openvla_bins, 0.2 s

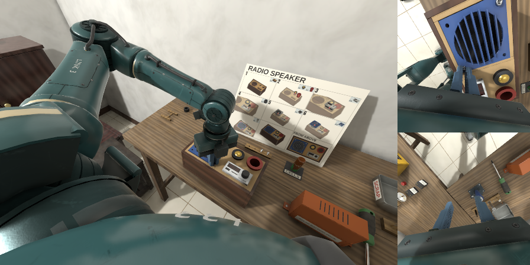R 531 254 110, 0 70 71, -52 -61 60, 49. L 47 90 482, 1 71 71, 94 -25 23, 7. Base. Head 37 45. Camera 1320, 0 -71 -71

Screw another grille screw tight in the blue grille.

128 128 128 128 128 128 113 126 128 128 127 194 193 0 128 128 128 128 128
